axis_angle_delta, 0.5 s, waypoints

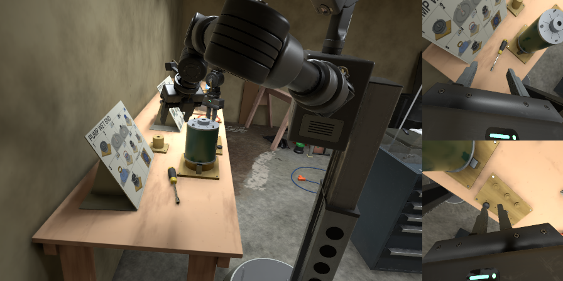R 495 -221 159, 0 0 -100, 93 -37 0, 22. L 476 284 318, 35 -35 -87, -71 -71 0, 65. Base. Camera 179 981 575, 23 -89 -39, -95 -29 10

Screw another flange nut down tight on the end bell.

right position: -0.4 -8.4 -10.3; rotation: 0.00 0.00 1.00 36.1
left position: 0.0 0.0 0.0
base: 0.0 0.0 0.0
